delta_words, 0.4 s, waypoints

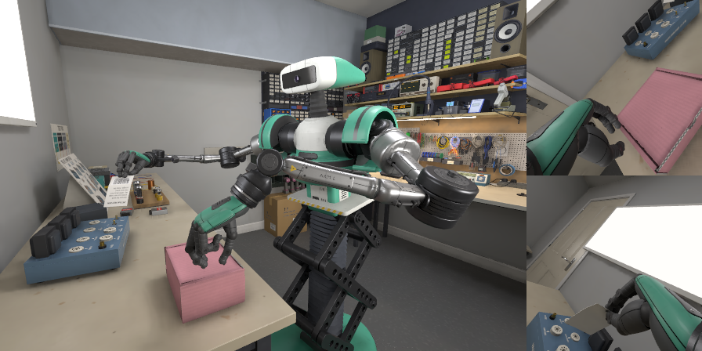R -481 141 859, -16 61 -77, -14 -79 -60, 0, tips 15 39 124, 23 49 125, 7 51 125, -10 42 56, -22 41 51. L -101 248 471, -5 100 -1, 98 5 18, 21, tips 15 -29 124, 23 -65 125, 6 -65 126, -10 -40 66, -22 -39 59. Base. Camera 371, 0 17 99, 100 1 0

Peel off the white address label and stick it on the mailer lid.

R right 67 up 9 near 81 tipnear 2 ccw 14t501509497i498494498m499496498r500500500l500500500 L right 0 tipaway 0 open 1t500500500i500500500m500499499r500500500l500499499 B500500500
